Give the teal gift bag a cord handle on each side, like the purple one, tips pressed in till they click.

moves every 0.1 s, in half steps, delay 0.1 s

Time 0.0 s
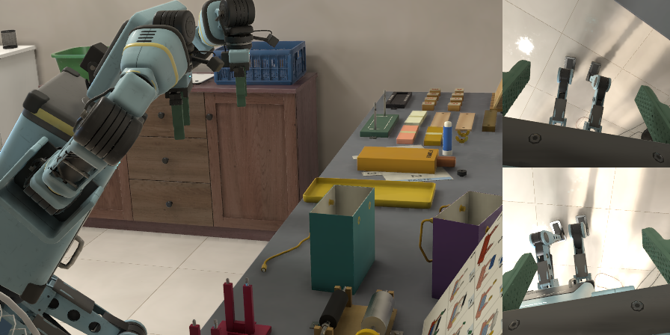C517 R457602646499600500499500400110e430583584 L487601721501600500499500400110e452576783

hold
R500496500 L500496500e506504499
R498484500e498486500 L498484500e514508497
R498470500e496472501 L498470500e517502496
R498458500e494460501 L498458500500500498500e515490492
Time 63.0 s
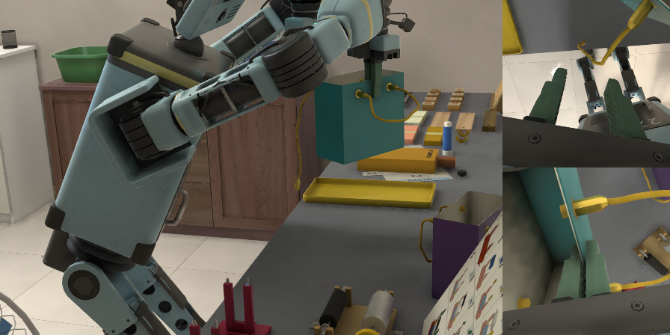C517 R559591653500600500559500419002e515560595 L525581687494600498446495416041e522549758

L468530561486444553500e496554602
L473542550486444553500
L477554534484444553500
L481564523484444553500
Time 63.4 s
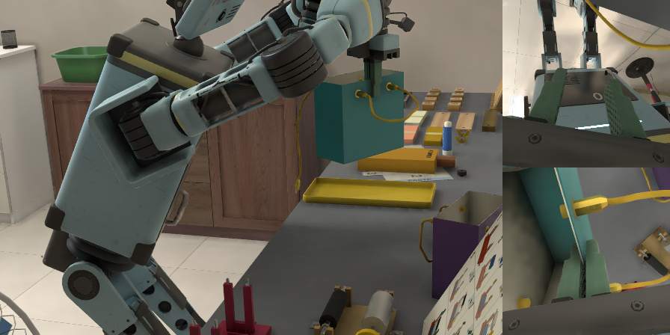C517 R559590653500600500559500419002e515560595 L518589699461589477492472404041e521561780

L484576512486446553500e475580582
R500498500e500502500 L488582501486446551500e469578574
Re496492501 L493586496486444551500e463582567
L497590495484444551500e457582562
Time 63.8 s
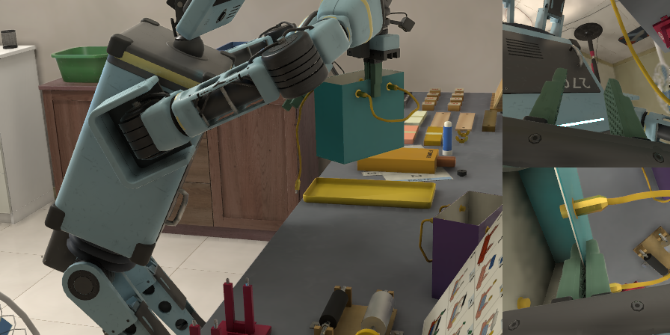C517 R559590653500600500559500419002e515560595 L515605701446566448543468416041e517578798

L497590495484444551500e450578557
L499590496484444551500e446576550
L501588496484444551500e444572542
L503590497484446551500e445568536
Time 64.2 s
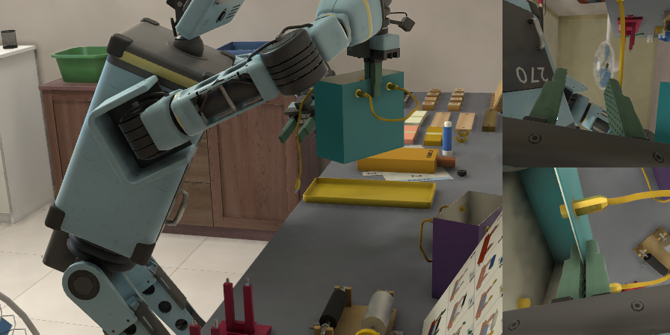C517 R559590653500600500559500419002e514559595 L515628700456533416586489451041e503600813

L506586499485448549500
L506580499486450545500
L504562499490462535500
L504542501493474522500
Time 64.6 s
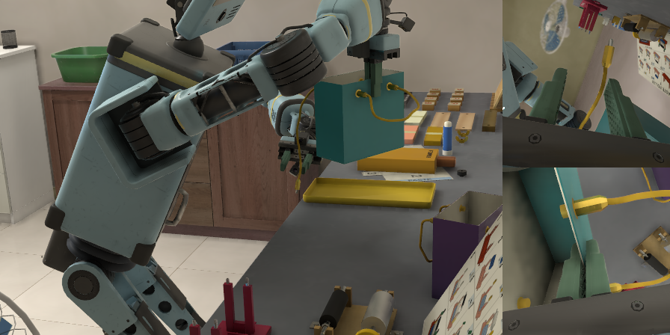C517 R559590653500600500559500419002e514559595 L516644700479515403597515481041e495610817

L504520501497486511500
hold
hold
hold
hold
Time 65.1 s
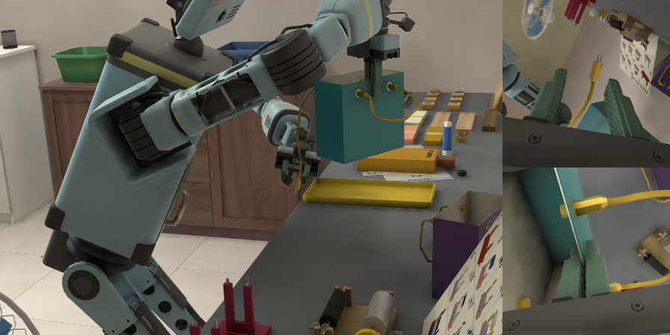C517 R559590653500600500559500419002e514559595 L517648700486512402597522489041e491615818

hold
L500498498
hold
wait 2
L507498486499500496488
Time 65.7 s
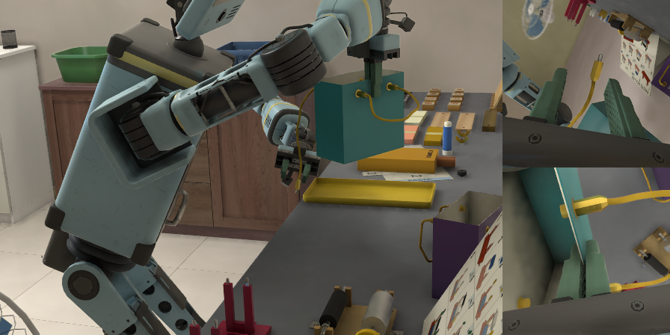C517 R559590653500600500559500419002e515559595 L517647700486512402597521489041e491614818

L513496470498498490500
L512496458496498491500
L506498457497498495500
L501500463
